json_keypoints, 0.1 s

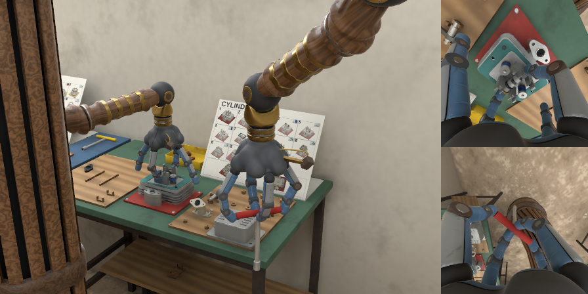R 314 -353 238, 0 0 -100, -91 42 0, 103, tips 0 -61 178, 14 0 178, 0 61 178, -13 0 178. L 482 259 76, 1 0 -100, -94 -35 -1, 63, tips 0 41 179, 121 0 176, 0 -42 179, -116 0 177. Base. Camera -441 -1088 807, 61 70 -36, 75 -66 0
{"right": {"points": [314.1, -352.8, 358.4, 369.5, -378.5, 238.2, 258.1, -326.8, 238.6], "thumb": [0.0, -61.1, 177.9], "index": [14.3, -0.5, 177.8], "middle": [-0.2, 61.4, 177.8], "ring": [-13.3, -0.2, 178.0]}, "left": {"points": [480.8, 258.4, 196.3, 442.8, 244.3, 75.9, 521.0, 273.2, 76.7], "thumb": [0.0, 40.8, 178.8], "index": [120.7, 0.1, 175.6], "middle": [0.4, -42.2, 178.8], "ring": [-116.3, 0.0, 176.8]}, "base": [0.0, 0.0, 0.000]}

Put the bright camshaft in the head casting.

{"right": {"points": [314.3, -352.8, 358.9, 362.9, -375.4, 238.7, 264.8, -329.9, 239.1], "thumb": [1.0, -31.2, 168.9], "index": [-20.6, -0.5, 150.8], "middle": [1.2, 20.4, 163.8], "ring": [19.6, -0.2, 154.0]}, "left": {"points": [480.4, 258.6, 196.0, 441.4, 244.2, 75.6, 521.6, 273.8, 76.4], "thumb": [0.0, 41.5, 178.5], "index": [120.4, 0.1, 175.7], "middle": [0.4, -43.7, 178.8], "ring": [-116.2, 0.0, 176.2]}, "base": [0.1, 0.0, 0.000]}
